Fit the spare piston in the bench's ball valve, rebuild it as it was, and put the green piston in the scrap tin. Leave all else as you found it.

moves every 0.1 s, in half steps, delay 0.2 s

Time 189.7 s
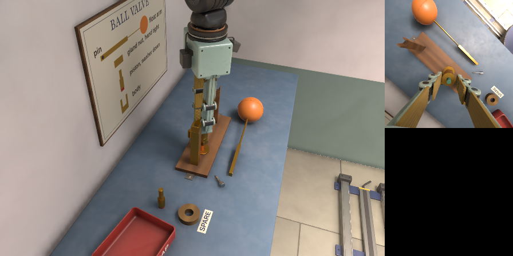C538 R508629425500600500529500404039e566471352

R500500500500448500500
R500500500500424500500
R500500500500416500500
R500500500500416500500
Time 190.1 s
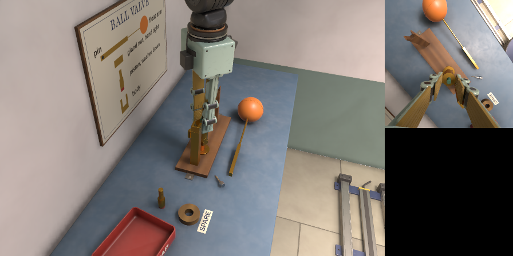C538 R508629425500600500550500413037e566471352

R500500500500416500500
R500498500500416500500
R500498500500416500500
R500496500500416500500
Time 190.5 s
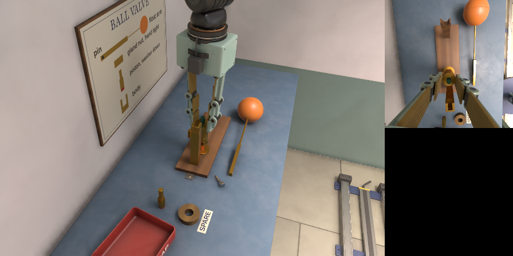C538 R508629425500600500591500458037e566471352

R500496500500416500500
R500494500500416500500
R500492500500416500500
R500492500500422500500
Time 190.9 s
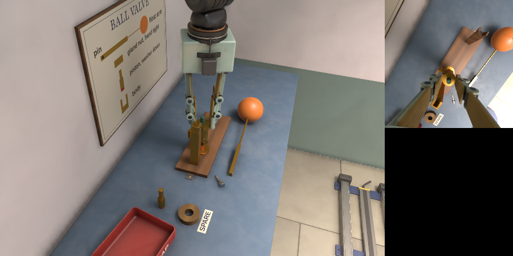C538 R508629425500600500599500517037e566471352

R500492500500450500500
R500492500500480500500
hold
hold
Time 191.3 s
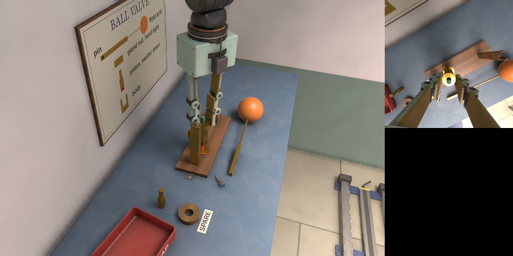C538 R508629425500600500581500558037e566471352

R500496500500500500510
R500500500500498500506
R500500500500500500500
R500504498500506500500
R500502498500534500500
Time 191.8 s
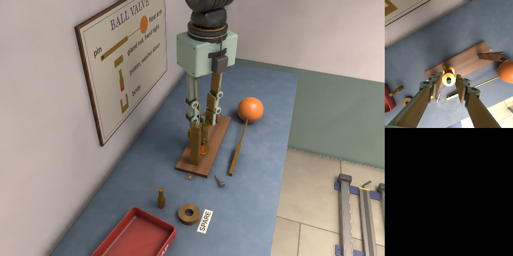C538 R508629425500600500581500559044e566471352

R500500500500566500500
R500500500500582500500
R500502500500584500500
R500502500500584500500
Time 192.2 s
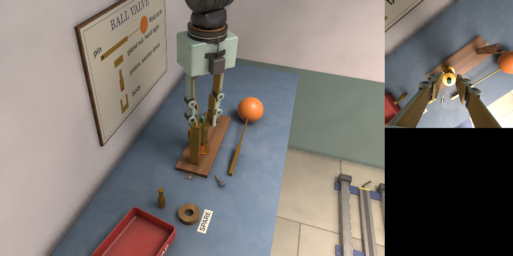C538 R508629425500600500592500538044e566471352

R500500500500584500500
R500500500500584500500
R500500500500584500500
R500500500500584500500
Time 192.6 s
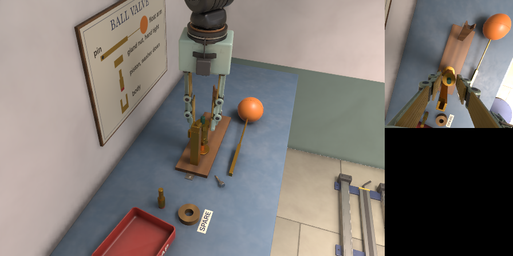C538 R508629425500600500598500479044e566471352

R500500500500584500500
R500498500500584500500
R500500500500584500500
R500500500500566500484
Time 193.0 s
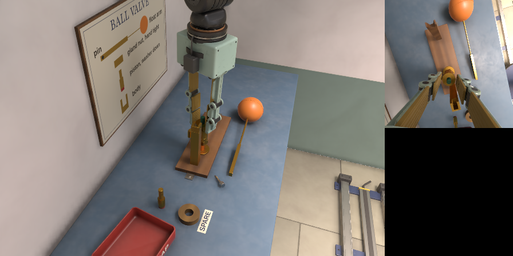C538 R508629425500600500568500427044e565471352

R500500500500536500500
hold
hold
R500500500500480500500
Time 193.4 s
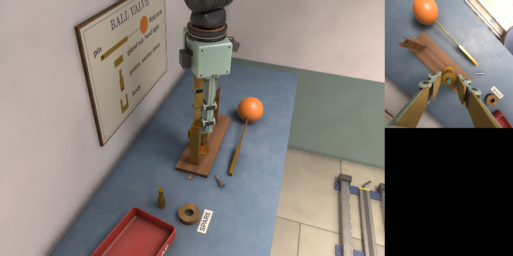C538 R508629425500600500529500404043e565471352

R500500500500448500500
R500500500500422500500
R500500500500414500500
R500500500500416500500
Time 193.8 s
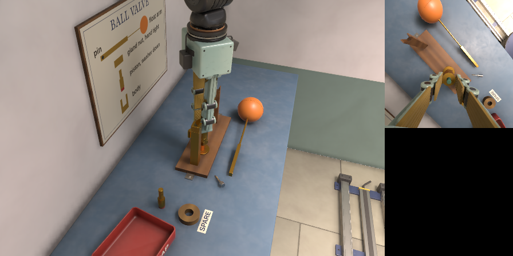C538 R508629425500600500543500410037e565471352

R500500500500418500500
R500498500500416500500
R500498500500416500500
R500496500500416500500
